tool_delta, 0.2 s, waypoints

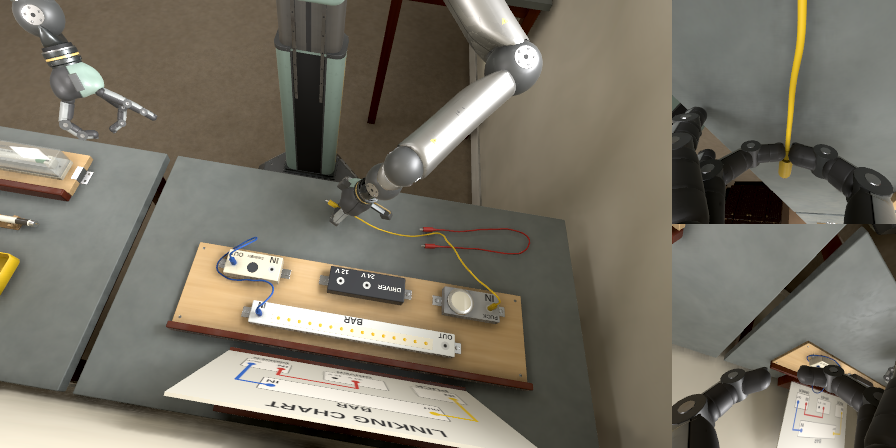R -463 659 540, 24 84 -49, 82 10 57, 22, tips 0 -21 129, 23 103 129, 0 19 131, -23 103 129. L 60 836 477, -34 91 24, -48 6 -88, 1, tips 0 13 129, 23 -80 144, 0 -6 131, -23 -77 146. Base. Camera 1722, 6 89 46, 100 -6 0

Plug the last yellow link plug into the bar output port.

R500500500500500500501t500500500i500500500m500500500r500500500 L501501500500500500499t500494497i500502501m500510494r500501500 B500500500
